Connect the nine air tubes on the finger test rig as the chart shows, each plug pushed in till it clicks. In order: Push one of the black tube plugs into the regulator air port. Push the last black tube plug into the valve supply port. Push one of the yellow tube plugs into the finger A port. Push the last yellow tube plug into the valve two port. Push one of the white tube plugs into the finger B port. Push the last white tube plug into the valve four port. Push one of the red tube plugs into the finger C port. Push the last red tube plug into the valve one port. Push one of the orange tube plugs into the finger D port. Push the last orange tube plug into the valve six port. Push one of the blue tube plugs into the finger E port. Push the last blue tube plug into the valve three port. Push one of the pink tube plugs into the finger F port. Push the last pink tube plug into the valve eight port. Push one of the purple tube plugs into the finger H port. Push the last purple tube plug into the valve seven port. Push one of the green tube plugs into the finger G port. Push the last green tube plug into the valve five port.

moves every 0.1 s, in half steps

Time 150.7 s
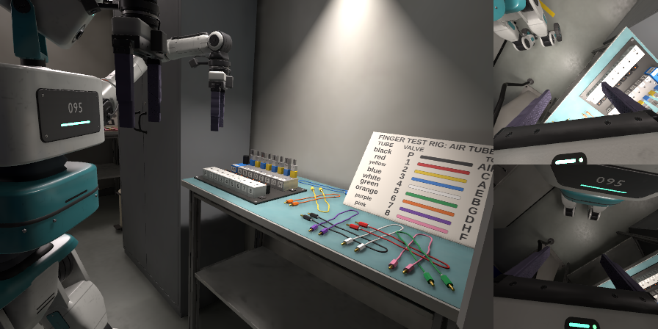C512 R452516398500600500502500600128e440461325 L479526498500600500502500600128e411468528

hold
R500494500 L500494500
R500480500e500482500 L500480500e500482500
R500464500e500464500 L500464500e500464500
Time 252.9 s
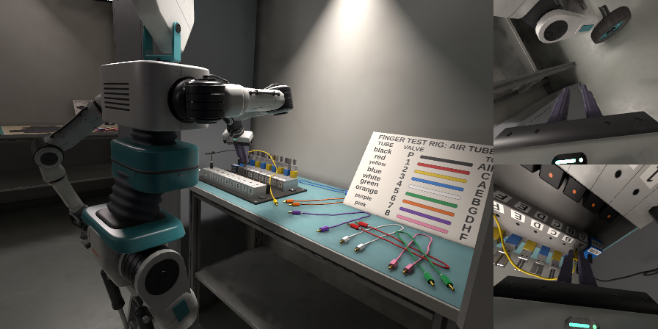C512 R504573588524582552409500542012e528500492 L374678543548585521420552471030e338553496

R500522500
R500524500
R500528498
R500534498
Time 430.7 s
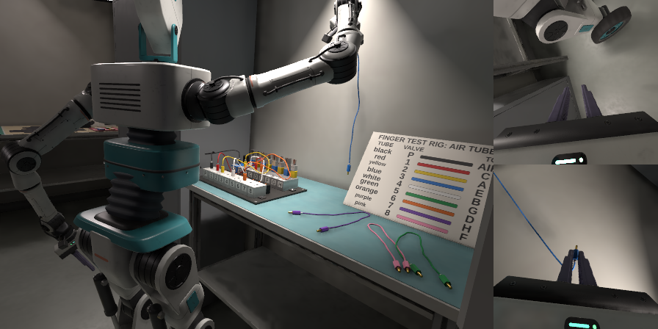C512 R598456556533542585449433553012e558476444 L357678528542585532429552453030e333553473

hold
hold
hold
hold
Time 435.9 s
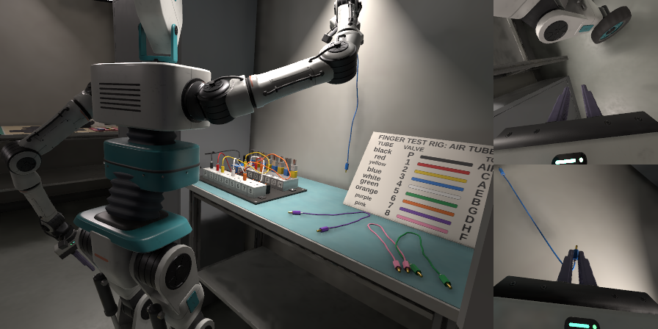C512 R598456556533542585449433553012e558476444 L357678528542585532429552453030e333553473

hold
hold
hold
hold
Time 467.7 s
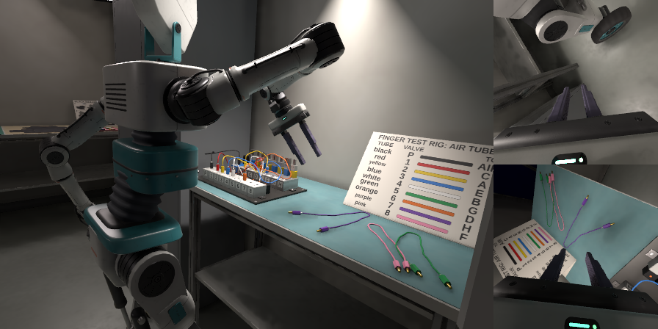C512 R560547490554582482427556539050e545468436 L380678547549585517418552477030e340553501

R541510453478474517500
R540512449478474519500
R540516445482474520500
R539518439484476522500
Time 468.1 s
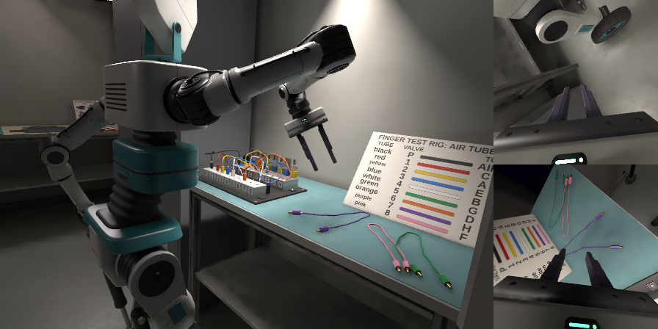C512 R569550479544587479414548515050e547473422 L380678547549585517418552477030e340553501

R538518431489478525500
R538520429495482529500e494532416
R533520434504486532500e490540417
R527518440512492533500e487548421
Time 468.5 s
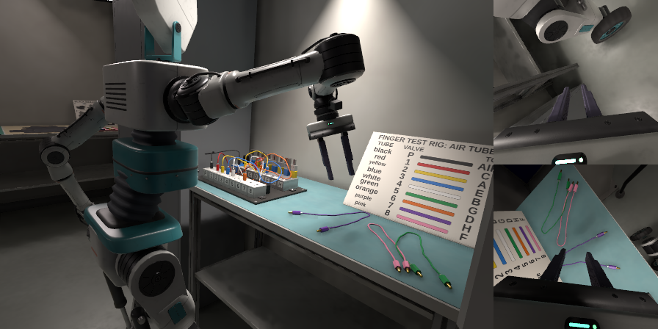C512 R576554465528594482405530504050e546481404 L380678546549585517418552477030e340553501

R521514455518500530500e487546435
R516510468521504528500
R518510468523508528500
R525510459521510526500
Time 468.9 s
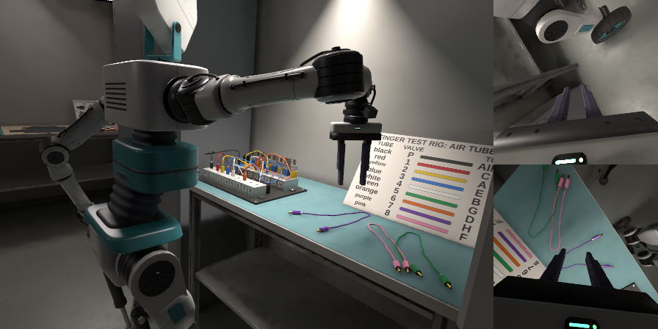C512 R582557455503600499401503510050e543490391 L380678547549585517418552477030e340553501

R533514434510512519500
R534516412497512512500
R525518403480510504500
R513516406468506500500
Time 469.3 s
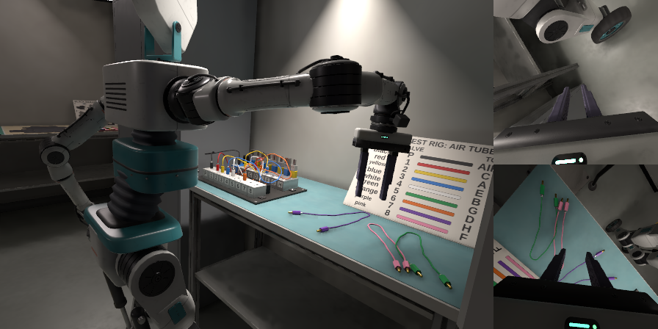C512 R588561436494600493402496518050e541494386 L380678546549585517418552477030e340553501

R506510427461500496500
R506504443461498494500e510486519
R507502453461496496500e513480527
R507500457462496498500
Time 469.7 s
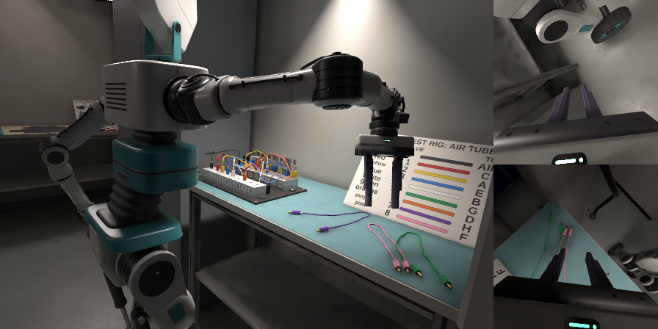C512 R589562424497594465401503516050e542492389 L380678547549585517418552477030e340553501

R507500455460500503500
R508502451460504507500
R510502449463506508500
R510504447465508510500
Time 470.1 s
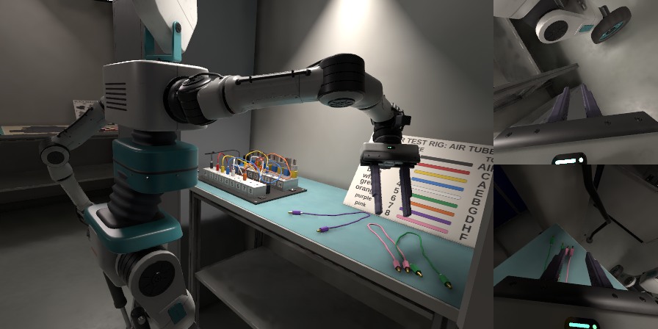C512 R591562412491580440402503519050e547490399 L380678547549585517418552477030e340553501

R508512447467510512500
R506524451469512512500
R506550465477510509500
R504570481488504503500
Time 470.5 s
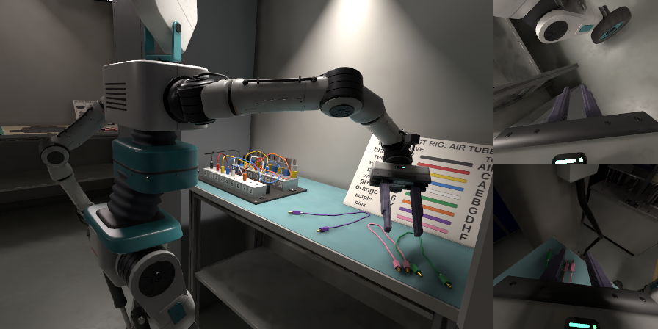C512 R593571403480565427404500526050e551495410 L380678547549585517418552477030e340553501

R501550492496500500500
R500518498
hold
hold
hold
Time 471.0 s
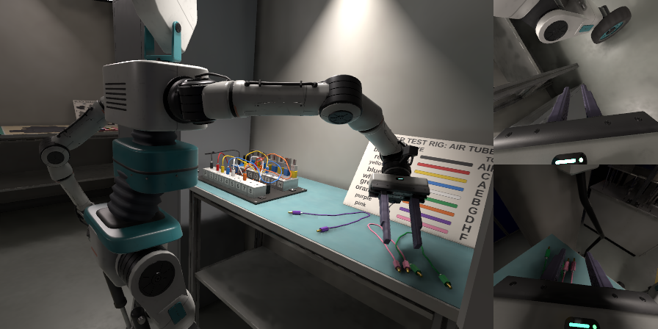C512 R593575403480564426403500526050e552499412 L380678547549585517418552477030e340553501

R500498500500500500468
hold
hold
hold
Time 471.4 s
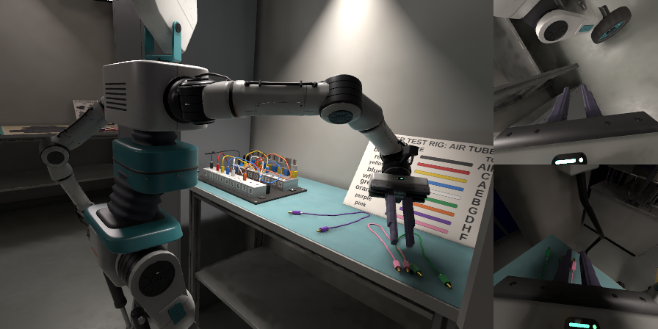C512 R593575403480564426403500526018e552499412 L380678547549585517418552477030e340553501

hold
hold
R501510508
R503528522500502500500
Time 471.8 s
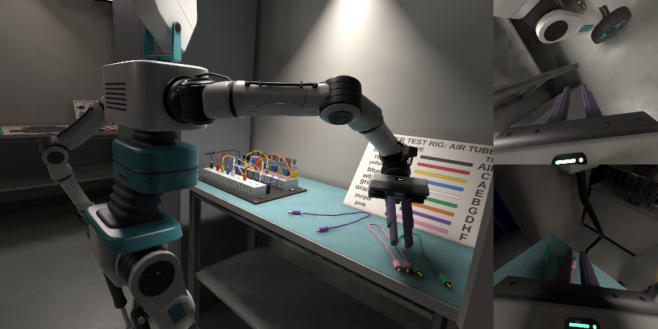C512 R593577404480564426404500526018e552499413 L380678546549585517418552477030e340553501

R503538530
R505538530500502500500
R504532520
R501528510
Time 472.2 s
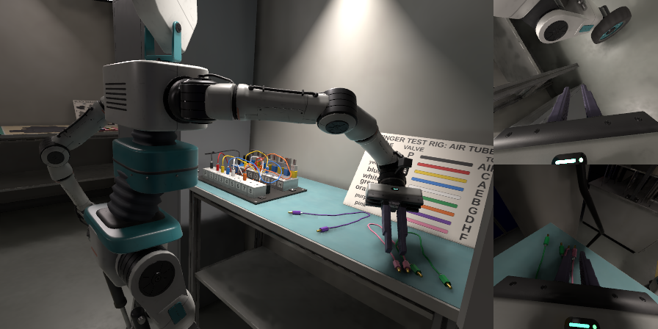C512 R594584409478564426404500528018e553505421 L380678547549585517418552477030e340553501

R500524502
R500522500
R504516500
R510506499
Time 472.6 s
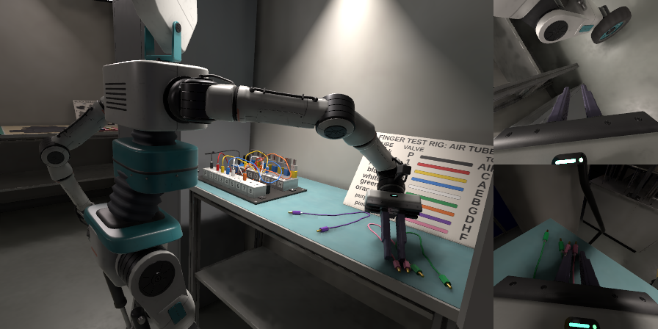C512 R594588409478564426404500528018e553508423 L380678547549585517418552477030e340553501

R512502497
R510500497
R504500498
R494500497
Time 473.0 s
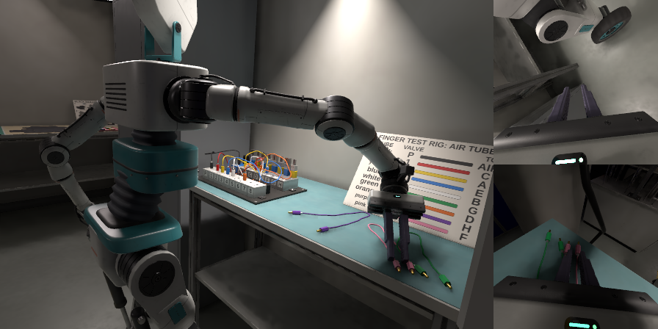C512 R595588409478564426404500528018e553509424 L380678547549585517418552477030e340553501

R489500491
R490500479
R494502479500500500482
R497504488
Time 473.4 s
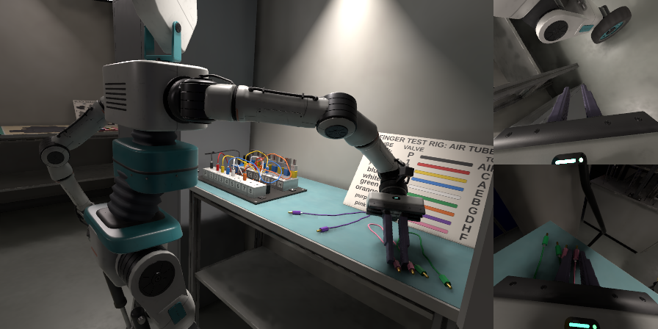C512 R594589405479564426404500527018e553508420 L380678547549585517418552477030e340553501

hold
R498504498
hold
hold
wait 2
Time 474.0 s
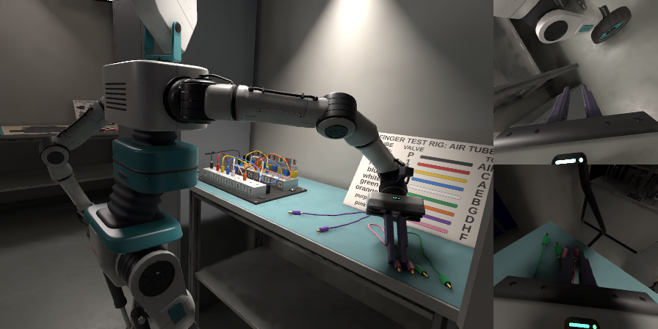C512 R594589405479564426404500527012e553508420 L380678547549585517418552477030e340553501

R505476506511504491500
R510450513524506481500
R514454517530510476500
R514474519528512479500
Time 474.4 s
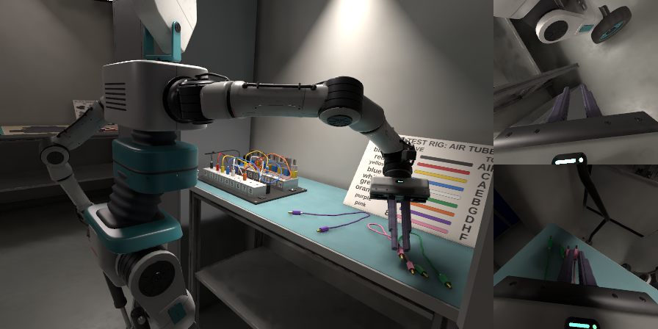C512 R595581408485577438406507532012e551500408 L380678547549585517418552477030e340553501

R516488520526512481500
R516492520528512481500
R514492519530512480500
R512492519530514482500
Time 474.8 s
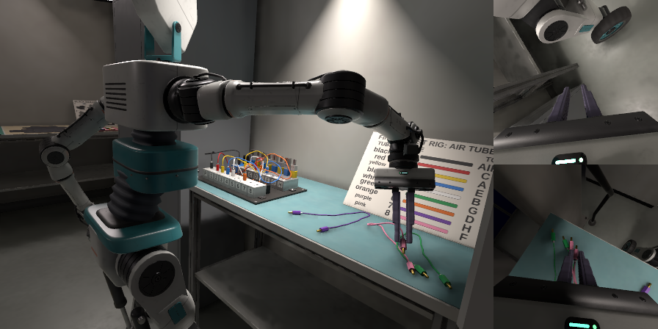C512 R599579412492590457411513543012e547498397 L380678547549585517418552477030e340553501

R512492519532514484500
R514490520533514486500
R519488524531514486500
R524484530531516486500
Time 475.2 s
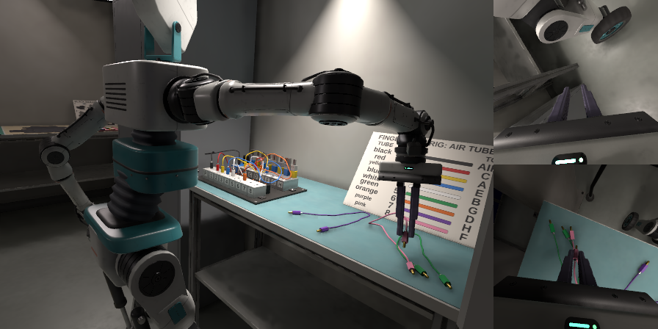C512 R603576418501599483418510557012e542499387 L380678546549585517418552477030e340553501

R532478535531518488500
R539470540529520489500
R543458545527524489500e501484506
R545446545525526489500e505484509
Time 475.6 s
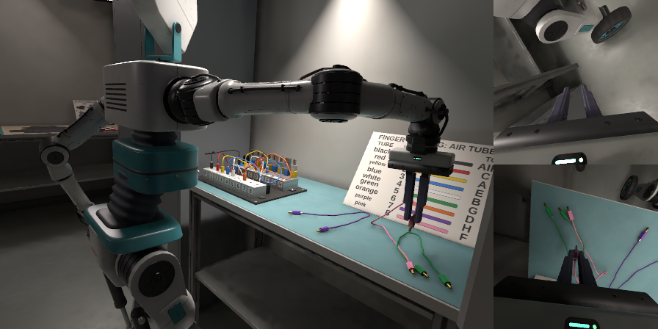C512 R612568427508600504430503571012e541498386 L380678547549585517418552477030e340553501

R539434540523528489500e505486507
R528432533519530494500e500488504
R519428528520532496500e498488500
R512430521520532498500
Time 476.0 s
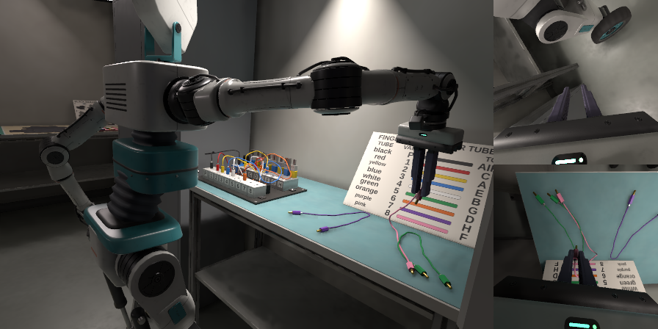C512 R617553434515597517449493586012e541495387 L380678547549585517418552477030e340553501

R508434513520532500500
R505438511520530502500
R501440510518530502500
R499440508518532502500
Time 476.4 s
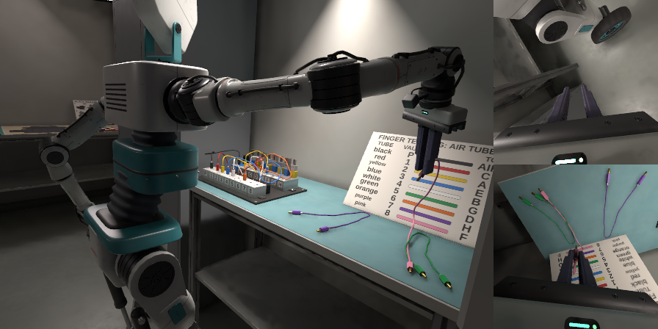C512 R618539437520594527471479593012e540493385 L380678546549585517418552477030e340553501

R499442506519532504500
R499442506519532506500
R497440506519532506500
R494438505517532504500
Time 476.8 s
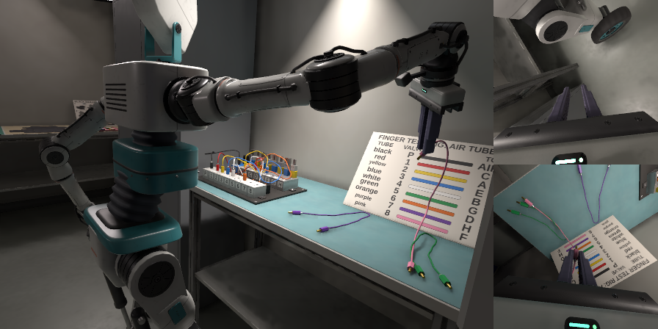C512 R617525438524591535496465594012e539493384 L380678547549585517418552477030e340553501

R494438503517532504500
R494436503515534504500
R492436503512534503500
R490434501512534503500
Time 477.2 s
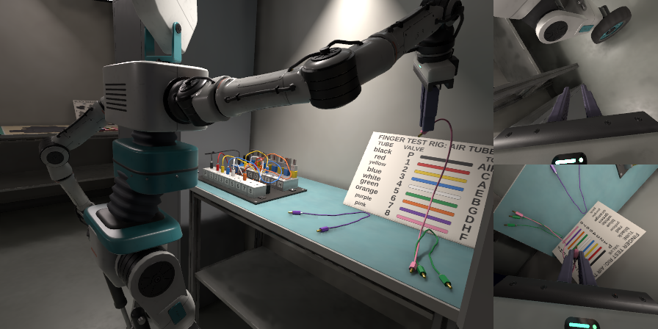C512 R616511438531587537521455587012e538491383 L380678547549585517418552477030e340553501

R488432499514534500500e495484494
R486432498512534501500e491482495
R485432496514534498500
R485430494516534496500
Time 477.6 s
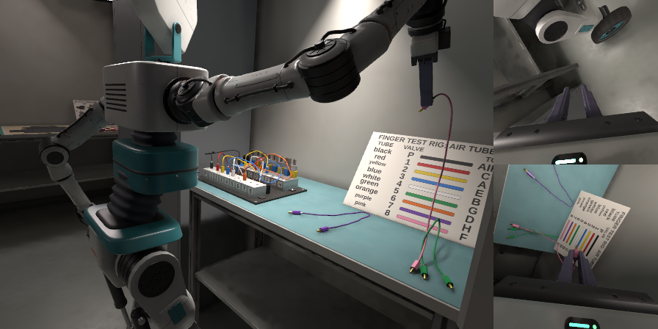C512 R613495437542583537542446573012e536488382 L380678547549585517418552477030e340553501

R485428492516534496500
R485428492517532494500
R485426494521530492500
R483426490521528490500
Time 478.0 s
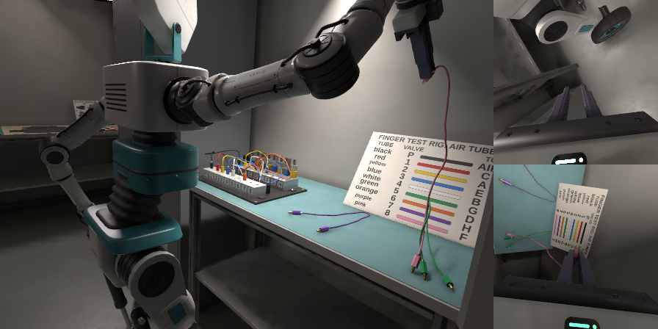C512 R609479436555575537555434552012e535486381 L380678547549585517418552477030e340553501

R483422488521526490500
R483420488523526487500
R481418488522526485500
R483422488523524487500e491484495
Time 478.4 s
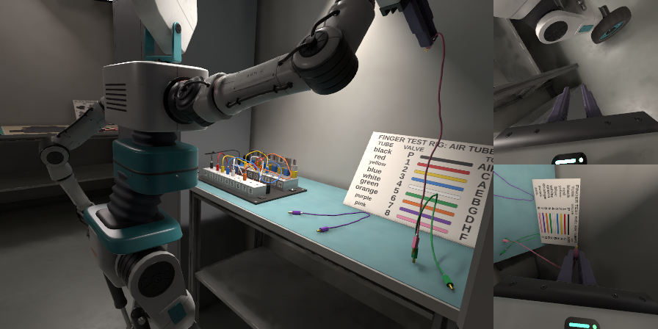C512 R605461433569563536556422529012e534484380 L380678547549585517418552477030e340553501

R489452493513514492500
hold
hold
hold
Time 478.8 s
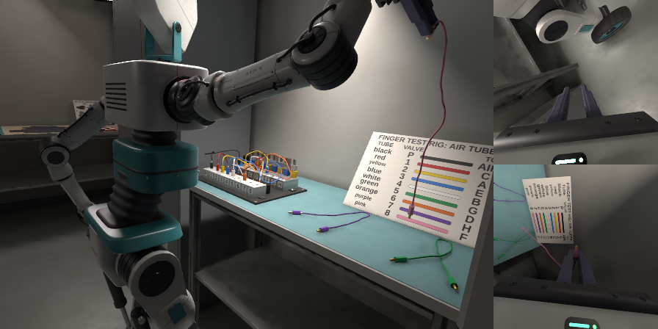C512 R604457432572560536555420523012e533483379 L380678547549585517418552477030e340553501

hold
hold
hold
hold
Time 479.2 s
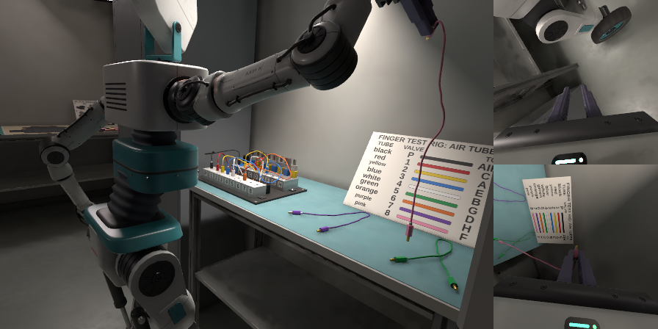C512 R604457432572560536555420523012e533483379 L380678547549585517418552477030e340553501

hold
hold
hold
hold
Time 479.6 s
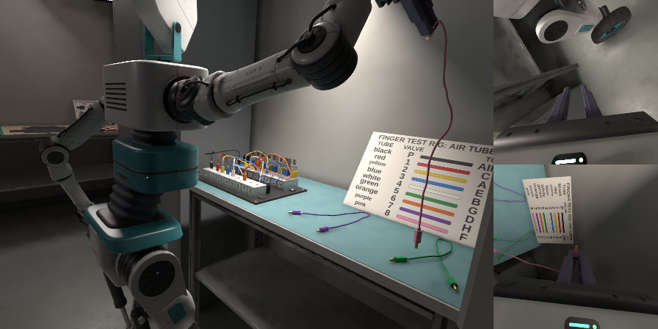C512 R604457432572560536555420523012e533483379 L380678547549585517418552477030e340553501

hold
hold
hold
hold
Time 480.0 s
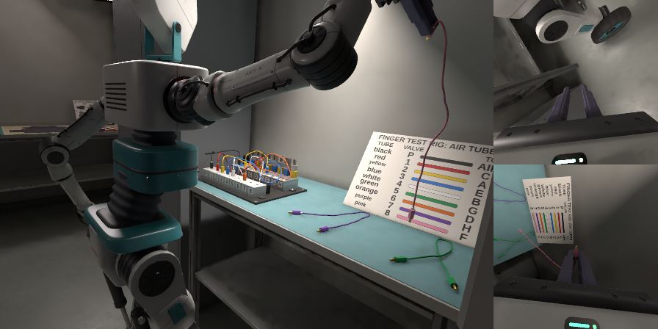C512 R604457432572560536555420523012e533483379 L380678547549585517418552477030e340553501

hold
hold
hold
hold
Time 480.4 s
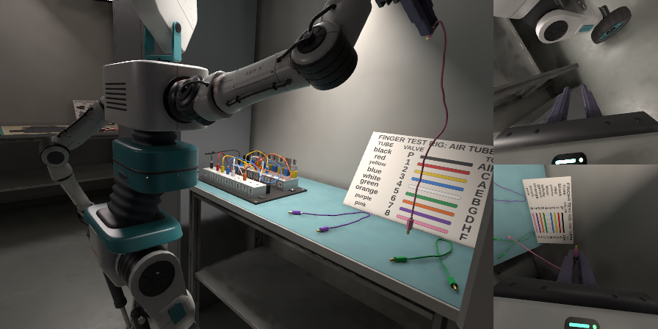C512 R604457432572560536555420523012e533483379 L380678547549585517418552477030e340553501

hold
hold
hold
hold
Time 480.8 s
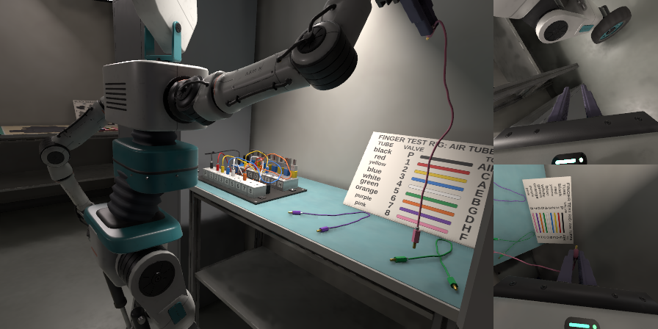C512 R604457432572560536555420523012e533483379 L380678547549585517418552477030e340553501

hold
hold
hold
hold
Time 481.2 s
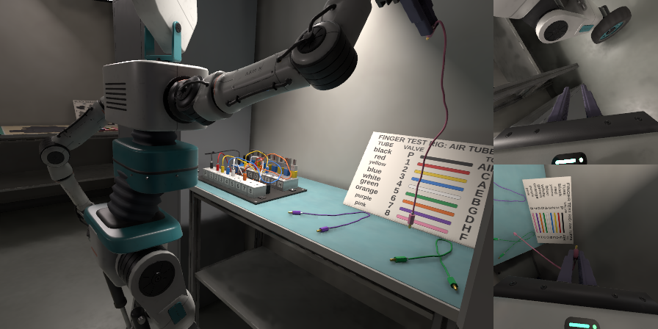C512 R604457432572560536555420523012e533483379 L380678547549585517418552477030e340553501

hold
hold
hold
hold
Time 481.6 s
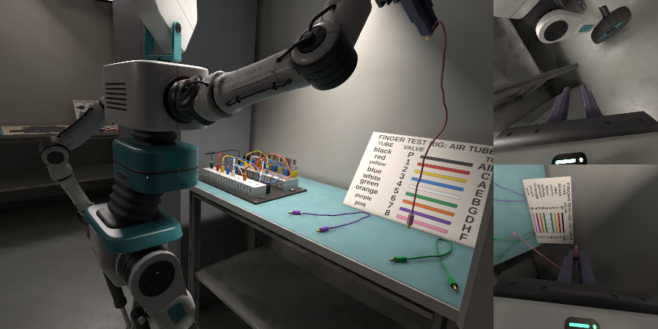C512 R604457432572560536555420524012e533483379 L380678547549585517418552477030e340553501

hold
hold
hold
hold
